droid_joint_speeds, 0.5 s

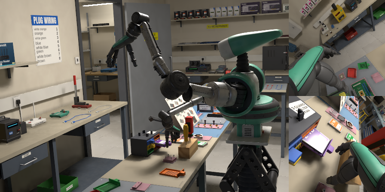R joints 66 32 -89 84 51 -107 149, 468 -217 80, 2 1 -100, -10 -100 -1, 80, tips 15 -1 125, 24 94 125, 6 94 125, -10 41 65, -21 39 59. L joints 105 48 -45 78 69 -113 19, 482 331 625, 0 -1 -100, -100 1 0, 96, tips 15 12 123, 21 -106 124, 4 -106 125, -13 -107 122, -28 -104 102. Torso joints 406. Base. Camera -243 1771 763, 39 -90 -18, -92 -39 -6

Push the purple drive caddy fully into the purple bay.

[-0.01, -0.07, -0.01, -0.15, -0.10, 0.10, -0.01, 0.16, 0.000, 0.000, 0.000, 0.000, 0.000, 0.000, 0.000, 0.000, 0.000, 0.000, 0.000, 0.000, 0.000, 0.000, 0.000, 0.00, 0.00, 0.00, -0.01, 0.00, 0.00, 0.00, 0.00, 0.000, 0.000, 0.000, 0.000, 0.000, 0.000, 0.000, 0.000, 0.000, 0.000, 0.000, 0.000, 0.000, 0.000, 0.000, 0.000, 0.000, 0.000, 0.000]
